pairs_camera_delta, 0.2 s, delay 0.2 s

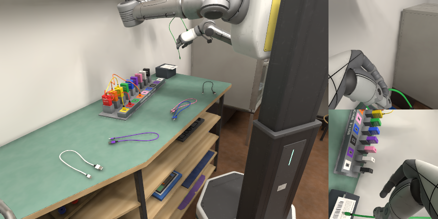R 110 -412 1397, -32 25 92, -89 25 -38, 11, tips 15 31 134, 17 70 135, 7 47 80, -11 43 71. L 71 -599 1358, 60 63 49, 23 46 -86, 0, tips 19 -47 124, 19 -58 125, 7 -48 67, -11 -47 60. Base. Camera 1373, -4 -88 -48

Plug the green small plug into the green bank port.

R: position x=+2 y=-1 z=+1 grip=-1 thumb thumb_x=+0 thumb_y=+0 thumb_z=+0 index index_x=+0 index_y=+0 index_z=+0 middle middle_x=+0 middle_y=+0 middle_z=+0 ring ring_x=+0 ring_y=+0 ring_z=+0 | L: position x=+1 y=+0 z=+1 thumb thumb_x=+5 thumb_y=-33 thumb_z=-23 index index_x=+7 index_y=+31 index_z=-25 middle middle_x=+0 middle_y=+0 middle_z=+0 ring ring_x=+0 ring_y=+0 ring_z=+0 | base forward=+0 left=+0 turn_left=+0.0
